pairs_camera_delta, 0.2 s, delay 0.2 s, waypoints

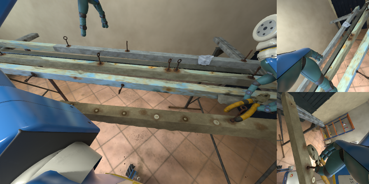R 391 35 355, -29 77 56, 34 64 -69, 30, tips 14 21 124, 21 64 125, 5 68 126. L -168 -248 417, 0 69 72, -48 63 -61, 96, tips 15 12 123, 21 -106 124, 4 -106 125. Camera 1509, 0 -69 -72

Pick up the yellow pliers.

R: position x=-14 y=-13 z=-12 rotation rx=-0.4 ry=-4.5 rz=-4.0 grip=-15 thumb thumb_x=+2 thumb_y=+28 thumb_z=-8 index index_x=-1 index_y=-17 index_z=-6 middle middle_x=+0 middle_y=-8 middle_z=-3 | L: position x=-1 y=+0 z=-1 rotation rx=+0.1 ry=+0.0 rz=+0.0
